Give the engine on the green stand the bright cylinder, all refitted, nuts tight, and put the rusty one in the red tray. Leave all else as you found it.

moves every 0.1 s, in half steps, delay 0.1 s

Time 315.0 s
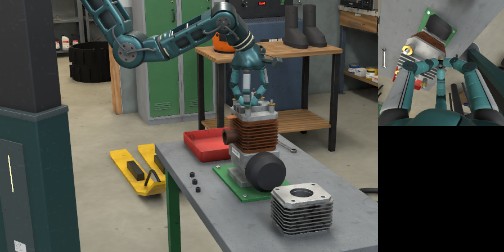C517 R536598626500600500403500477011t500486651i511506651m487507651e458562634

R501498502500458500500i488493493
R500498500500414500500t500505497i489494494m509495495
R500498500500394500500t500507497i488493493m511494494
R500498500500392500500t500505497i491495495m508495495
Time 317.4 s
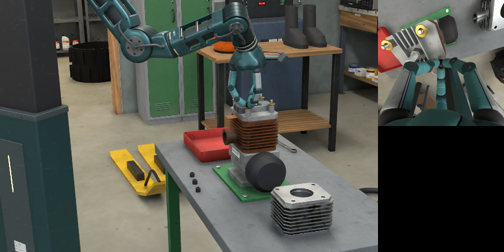C517 R536598626500600500454500411009t500488651i511506652m488507651e466556628

R499500498501564502500t500498500i501501500m499501500
R497500499500602500500
R498500501499610498500t500498502i499499501m499501501
R501500502499608498500t500498501i497498501
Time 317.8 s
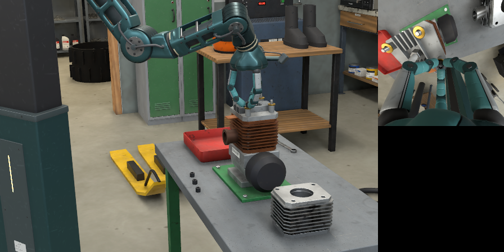C517 R536598626499600500432500427014t500485651i512507652m486508652e463558629

R501500502500600500500
R501500502500562500500t500503498i496498497m504498498
R501500502499516498500t500508497i491495494m510494495
R499500503500458500500t500512495i486492491m514492492
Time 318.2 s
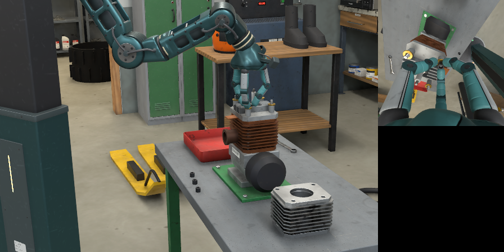C517 R536598625500600500401500485014t500484652i511506653m486508652e457562634

R498498501500412500500i486492491m513492492
R500498500500394500500m512493493
R500498500500392500500t500506497i490494494m509495495
R500498500500390500500t500502499i497498498m503498498
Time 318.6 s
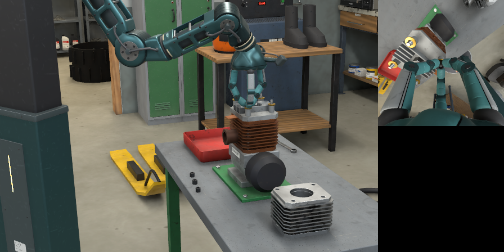C517 R536598626500600500422500438008t500488651i510506652m489507651e461560631

R500498500502406499500t500499500i501500500m499500500
R499498498502484499500t500498500i501501500
R499500498500566500500t500498500i501501500m499501500
R500500500500602500500
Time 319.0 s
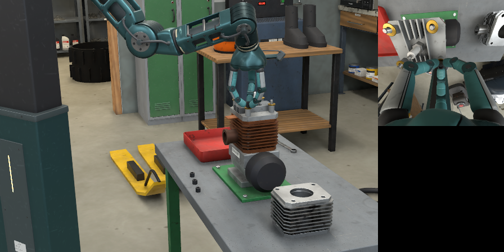C517 R536598626500600500465500406012t500486651i512507652m487508652e467555627

R498498501500608500500t500497501i498499500m498501501
R498500501500608500500i496498500
R501500502500602500500t500498501
R501500502499564498500t500503499i496498497m504498498
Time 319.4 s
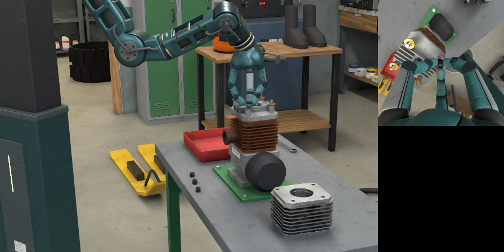C517 R536598625500600500409500459015t500483652i511507653m485508652e459561632

R501500502499514498500t500508497i491495494m510494495
R499500503498458501500t500511495i486492491m514492492
R501500502498414501500
R500500500500394500500
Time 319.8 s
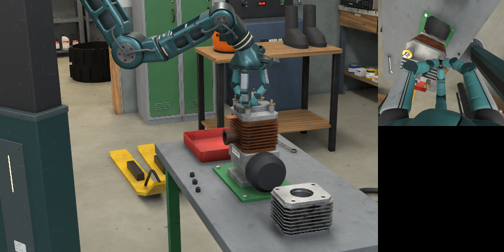C517 R536598626500600500404500473009t500487650i510506652m489507651e458562634

R500498500503390501500t500505498i490494494m508495496
R500498500503390501500t500502499i497498498m503498498
R500498500502406499500t500499500i501500500m499500500
R500498500500484500500t500499500i501501500
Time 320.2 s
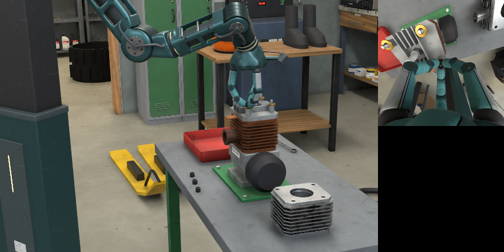C517 R536598626500600500454500411009t500487651i510506652m488507651e466556628

R500500500500566500500t500499500m499500500
R498500501500602500500
R498498501500608500500t500497501i499499500m498501501
R500500500500608500500t500500501i497498499m501499500
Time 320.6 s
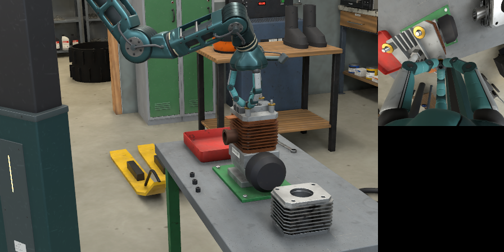C517 R536598626500600500432500427013t500485651i512507652m487508651e463558629

R501500502499600498500t500505498i491495495m507496496
R501500502499562498500t500510496i486492492m513493493
R501500502497516499500t500509496i487492492m512493493
R501498502498458501500t500507497
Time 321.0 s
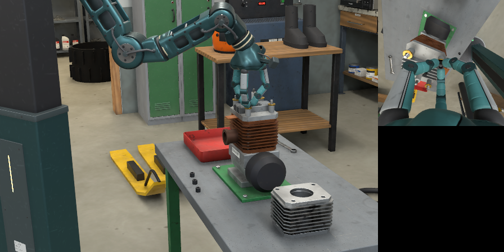C517 R536598625500600501401500485009t500487650i510506651m488507651e457562634

R501498502500412500500
R501500502500394500500
R500500500500392500500t500505497i490494494m508495495
R500498500500392500500t500502499i497498498m503498498
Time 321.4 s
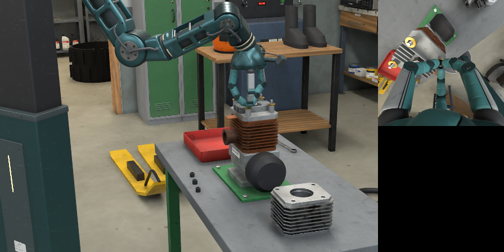C517 R536598626500600500422500437008t500488651i510506651m488507650e461560631

R500498500502406499500t500499500i501500500m499500500
R500500500503484501500t500499500i501501500
R500500500500566500500t500499500m499500500
R498500501498602501500t500499500
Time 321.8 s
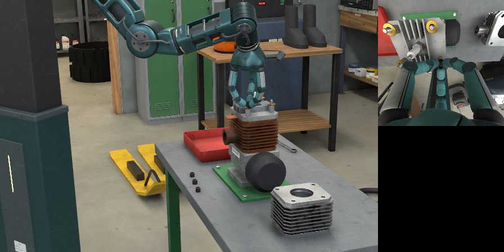C517 R536598626500600500465500406012t500486651i511506652m487508651e468554627

R498498501500608500500t500497502i499500501m497502502
R498500501499608498500t500499501i499499500m500500501
R501500502499600498500t500504498i493496496m506496497
R501500502499564498500t500510495i487493492m513493493
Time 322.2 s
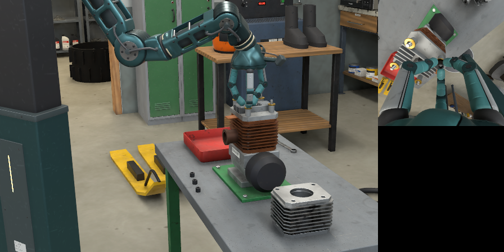C517 R536598626500600500409500459016t500483652i512507653m485509652e459561632

R501500502500516500500t500510496i486492492m512493493
R500498500500458500500t500507497
R500498500500412500500
R500500500500394500500
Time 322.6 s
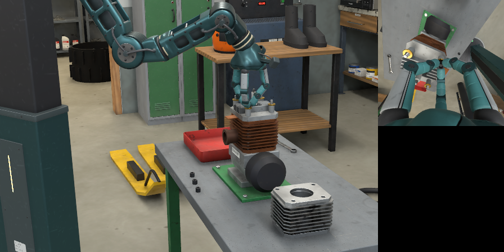C517 R536598626500600501404500473008t500488650i510506651m489507650e458562633

R500500500500392500500t500505498i491495495m508496496
R500498500500392500500t500502499i497498498m503498498
R500498500500406500500t500499500i501500500m499500500
R500500500502482499500t500499500m499501500
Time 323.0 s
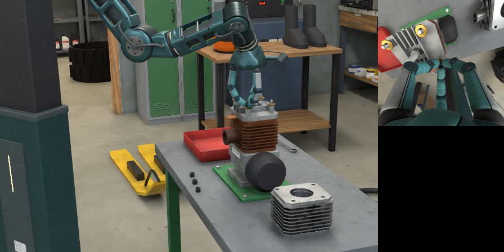C517 R536598626500600500454500411009t500487651i511506652m488507650e466556628

R500500500500566500500t500499500i501500500
R497500499500604500500
R498498501500608500500t500497502i499499501m497502502
R500500500500608500500t500499500i498499499m500500501
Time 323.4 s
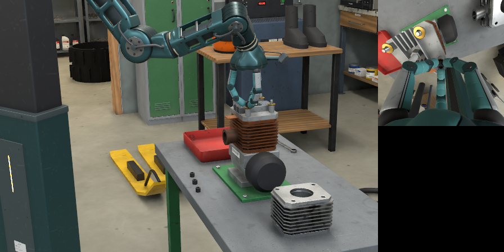C517 R536598626499600500432500427013t500485651i512507652m487508651e463558629

R501500502499600498500t500505498i492496496m506497497
R501500502499562498500t500510495i487493492m512493493
Rt500509496i487492492m512493493
hold
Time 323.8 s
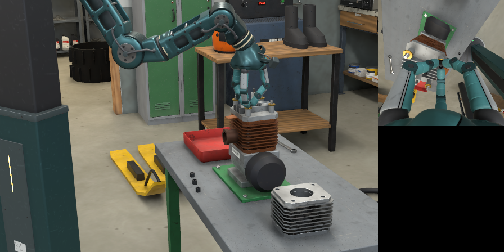C517 R536598625500600501401500485009t500487650i510506651m488507650e457562634

R501498502500500500500
hold
R501498502500492500500
R501498502500454500500
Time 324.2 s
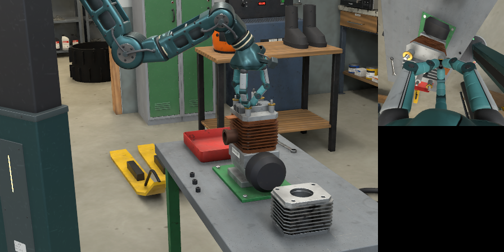C517 R536598625500600500401500486008t500488650i510506651m488507650e457562634

R501498502500414500500
R501500502500396500500
R500500500500392500500t500505498i491495495m508496496
R500498500500392500500t500502499i497498498m503498498
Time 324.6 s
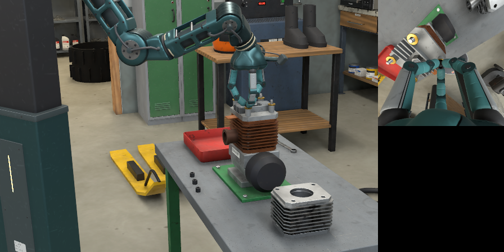C517 R536598626500600500429500430008t500488650i510506651m488507650e461560631

R500498500502406499500t500499500i501500500m499500500
R500500500502482499500t500499500i501501500
R500500500500564500500t500499500
R498500501498604501500
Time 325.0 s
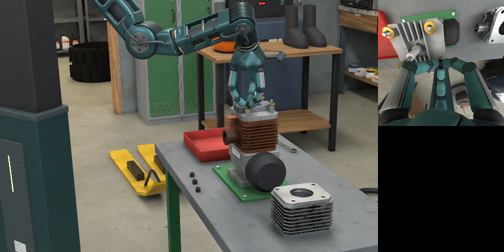C517 R536598626500600500458500409012t500486651i511506651m487508651e468554627

R498498501500610500500t500497502i500500501m497502502
R498500501500608500500t500499501i499499500m500500501
R501500502500600500500t500504498i493496496m506497497
R501500502499562498500t500511495i487492492m513492493
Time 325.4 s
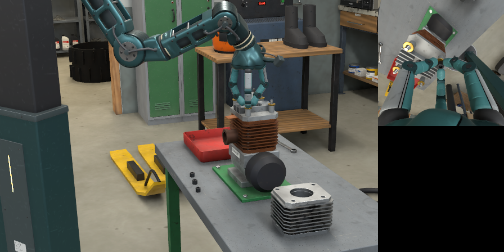C517 R536598626499600500405499468014t500484652i512507652m486508652e459561632

R501500502499516498500t500510495i486492492m513493493
R501498502500458500500
R500498500500412500500t500506498i489493494m510494495
R500500500500394500500t500507497i488493493m510494494
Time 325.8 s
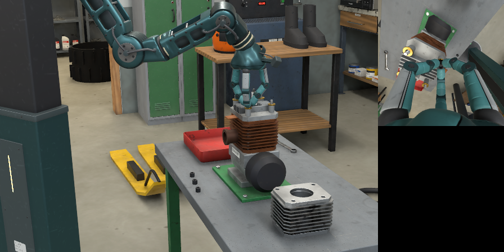C517 R536598626500600500407500464008t500488650i510506651m489507651e458562633

R500500500500390500500t500506497i490494494m509495495
R500500500500392500500t500502499i497498499m503498499
R500498500502406499500t500499500i501500500m499500500
R500500500503482501500t500499500i501501500
